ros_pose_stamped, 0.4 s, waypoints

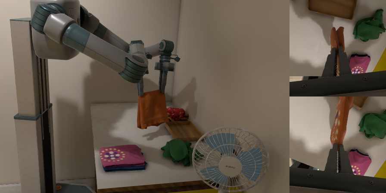R 482 32 1063, 13 -1 -99, 56 -82 8, 4. L 600 115 1062, -4 -24 -97, 58 -80 17, 7. Base. Camera 558 -1450 1539, -3 95 -32, 100 5 5
right_pose: {position: {x: 0.4816, y: 0.0318, z: 1.0627}, orientation: {x: 0.952, y: 0.298, z: 0.061, w: 0.025}}
right_gripper: {position: 0.0044}
left_pose: {position: {x: 0.5998, y: 0.1152, z: 1.0617}, orientation: {x: 0.946, y: 0.299, z: -0.054, w: 0.108}}
left_gripper: {position: 0.0066}
base: {forward: 0.0000, left: 0.0000, turn_left: 0.000}

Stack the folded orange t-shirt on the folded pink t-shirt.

right_pose: {position: {x: 0.4816, y: 0.0320, z: 1.0628}, orientation: {x: 0.953, y: 0.297, z: 0.061, w: 0.025}}
right_gripper: {position: 0.0000}
left_pose: {position: {x: 0.5999, y: 0.1155, z: 1.0618}, orientation: {x: 0.947, y: 0.298, z: -0.054, w: 0.109}}
left_gripper: {position: 0.0007}
base: {forward: -0.0088, left: 0.0250, turn_left: -0.138}
